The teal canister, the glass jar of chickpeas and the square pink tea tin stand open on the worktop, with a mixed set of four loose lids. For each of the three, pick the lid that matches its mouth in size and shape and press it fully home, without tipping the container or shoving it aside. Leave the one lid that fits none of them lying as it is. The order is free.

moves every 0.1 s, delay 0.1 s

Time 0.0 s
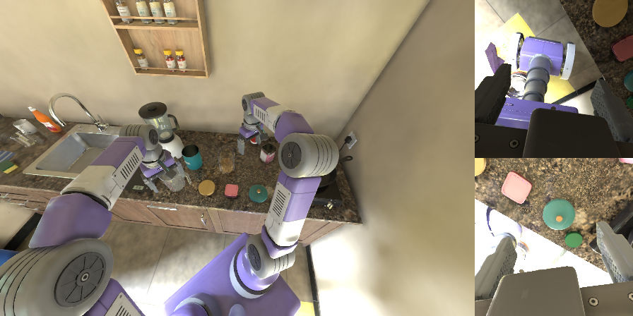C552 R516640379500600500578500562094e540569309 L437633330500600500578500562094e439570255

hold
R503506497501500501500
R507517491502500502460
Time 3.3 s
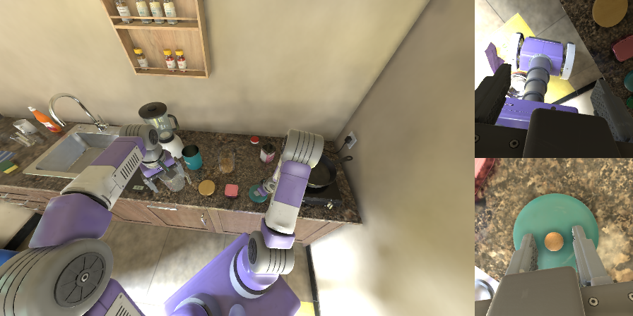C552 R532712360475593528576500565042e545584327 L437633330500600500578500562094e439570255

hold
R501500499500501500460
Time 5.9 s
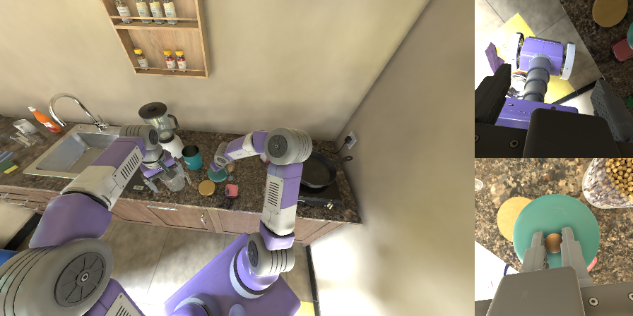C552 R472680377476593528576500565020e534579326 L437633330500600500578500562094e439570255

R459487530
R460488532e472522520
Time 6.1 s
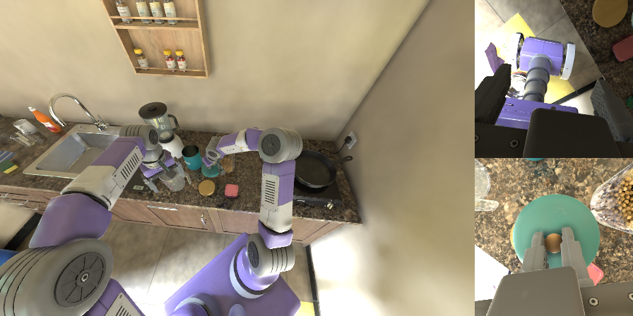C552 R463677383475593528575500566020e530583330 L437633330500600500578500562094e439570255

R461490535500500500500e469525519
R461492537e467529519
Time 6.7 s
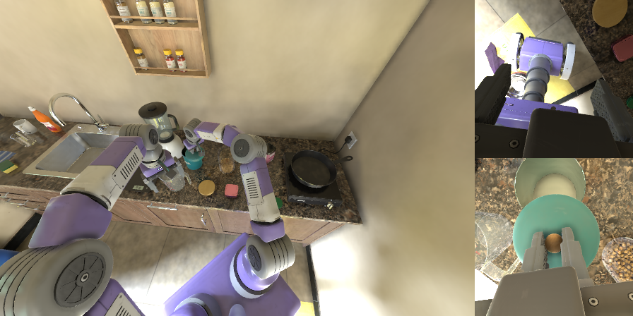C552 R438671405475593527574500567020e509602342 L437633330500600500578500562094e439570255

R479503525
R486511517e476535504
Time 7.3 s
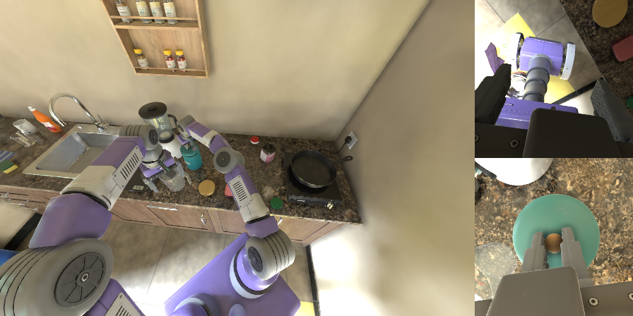C552 R428676416475593528574500567020e494621345 L437633330500600500578500562094e439570255

hold
R500505501
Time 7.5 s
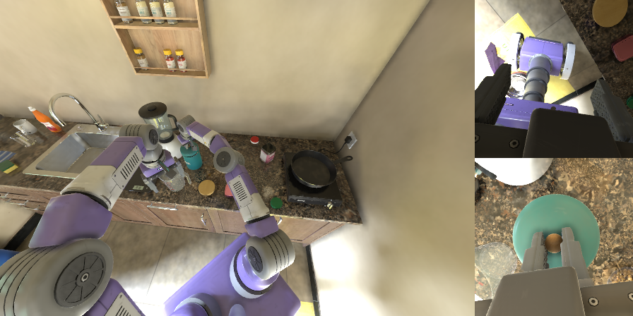C552 R428676416475593528574500567020e494621345 L437633330500600500578500562094e439570255

R500510501
R500511501
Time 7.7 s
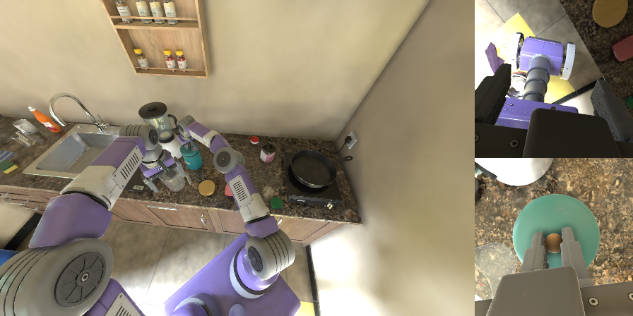C552 R428676416475593528574500567020e494621345 L437633330500600500578500562094e439570255

R500509500
hold
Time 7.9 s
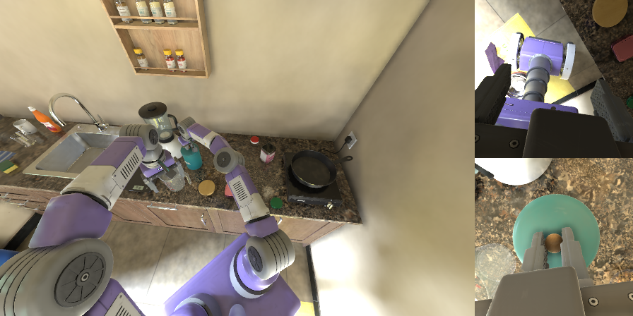C552 R428679416475593528574500567020e494622345 L437633330500600500578500562094e439570255

hold
hold
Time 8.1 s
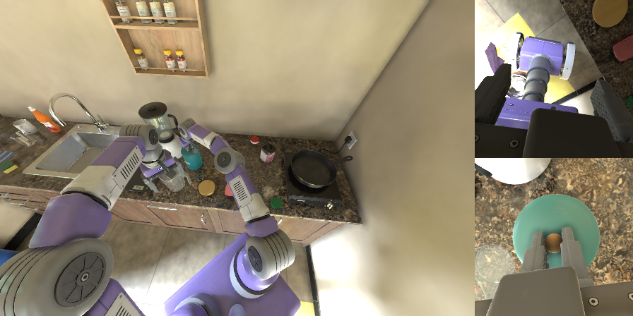C552 R428680416475593528574500567020e495623346 L437633330500600500578500562094e439570255

R500504500
R500507500
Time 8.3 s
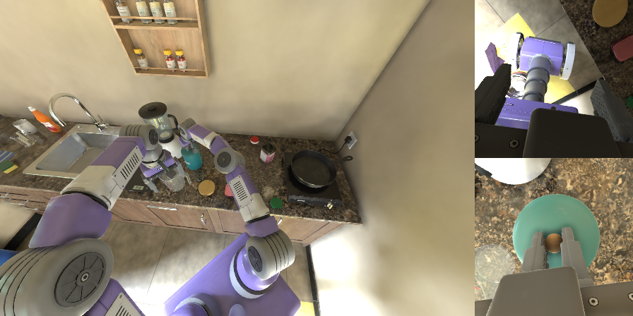C552 R428680416475593528575500567020e495623346 L437633330500600500578500562094e439570255

R500509501
R499509501
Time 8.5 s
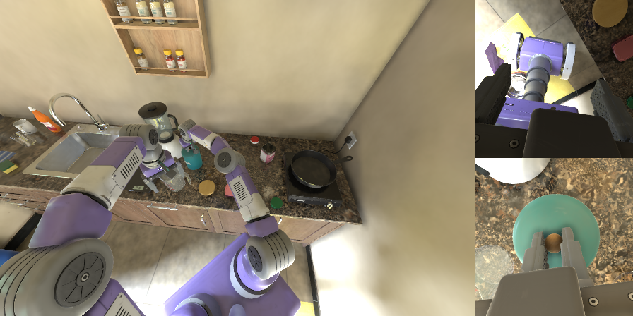C552 R428682417475593528574500567020e495623346 L437633330500600500578500562094e439570255

R499511501
R498514501
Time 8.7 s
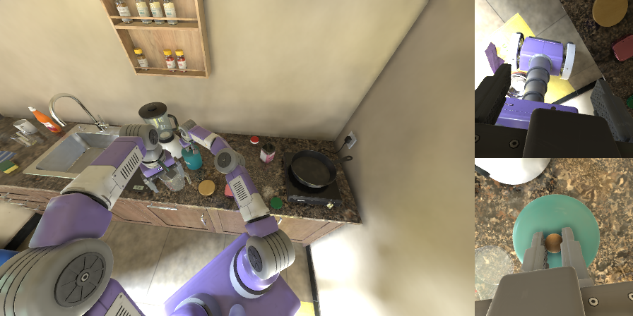C551 R428682417474592529575500567020e494624347 L437633330500600500578500562094e438570256

R498515501
hold
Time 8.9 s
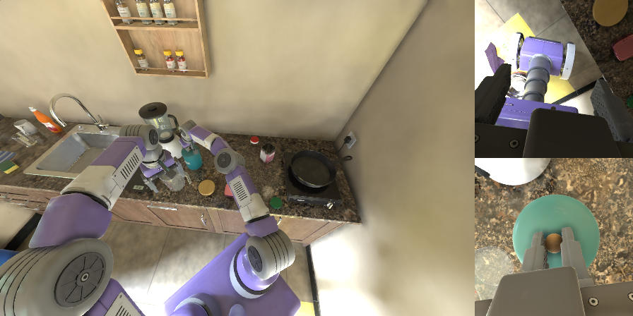C551 R428682418474592529575500567020e494624347 L437633330500600500578500562094e438570256

hold
R499519501
R499522500
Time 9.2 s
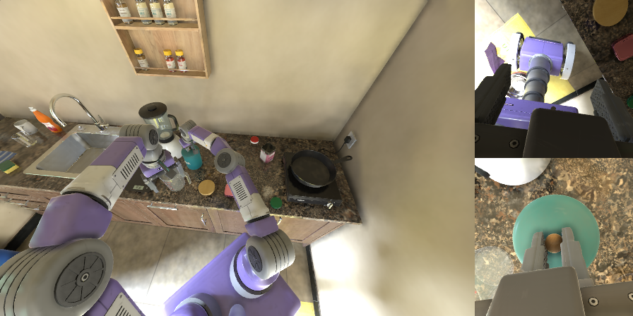C551 R428682418474592529575500567020e494624347 L437633330500600500578500562094e438570256

R499523500
hold
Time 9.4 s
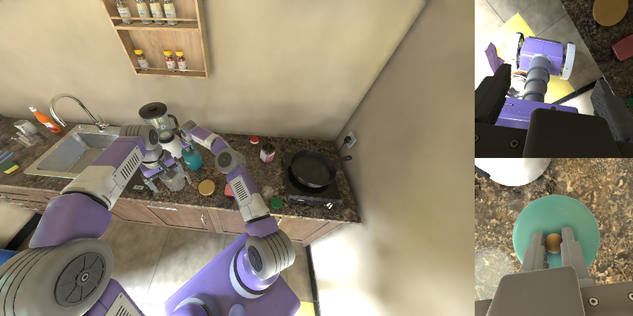C551 R428682418474592530575500566020e495624348 L437633330500600500578500562094e438570256

hold
R499519500
R500516500
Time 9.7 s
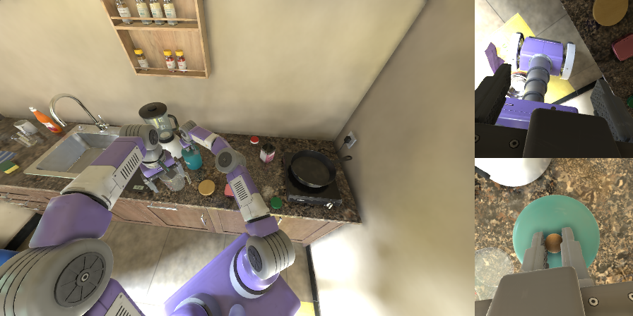C551 R428682418473592530575500566020e495624348 L437633330500600500578500562094e438570256

R500512500
R500508500
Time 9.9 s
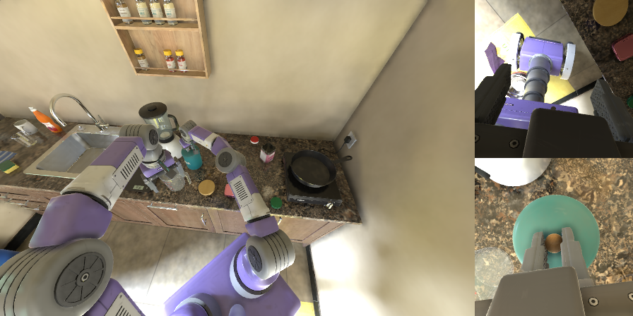C551 R428682418474592530575500566020e495623347 L437633330500600500578500562094e438570256

R500505499
R500502499499500499522
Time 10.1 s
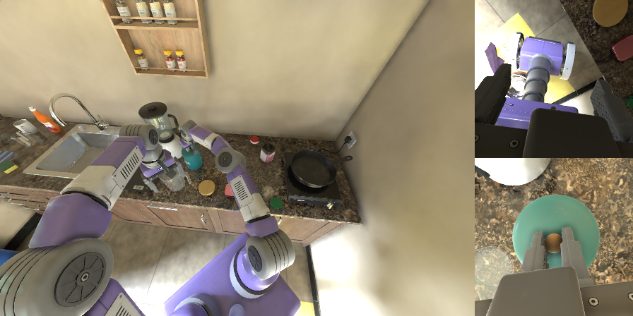C551 R428682417474592529575500567020e495623347 L437633330500600500578500562094e439570255

R500501499
R500501499499500499500
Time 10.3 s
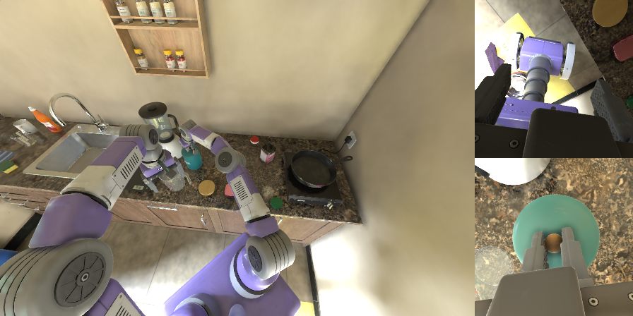C552 R428682417474592529575500566020e495623346 L437633330500600500578500562094e439570255

hold
hold
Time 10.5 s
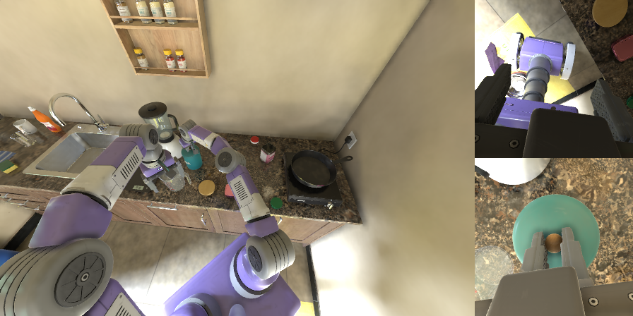C552 R428682417475593528575500566029e495624346 L437633330500600500578500562094e439570255

hold
hold
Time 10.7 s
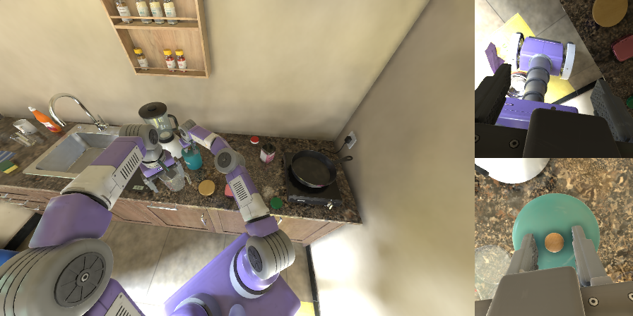C552 R428682416475593528575500566042e495624346 L437633330500600500578500562094e439570255

hold
R500487500
R502476497500500500540
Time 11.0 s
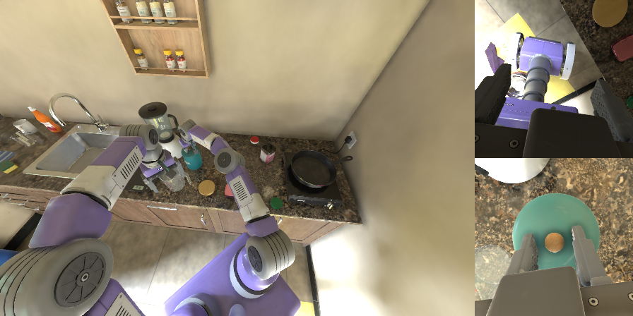C552 R428682416475593528575500567042e494623346 L437633330500600500578500562094e439570255

R510480487499500499540
R520494476497501498540
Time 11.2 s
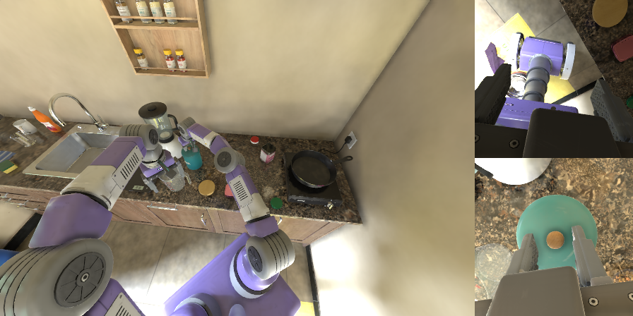C552 R429677416475593528575500567042e495621345 L437633330500600500578500562094e439570255

R526502469496501497540
R531508462495501496537
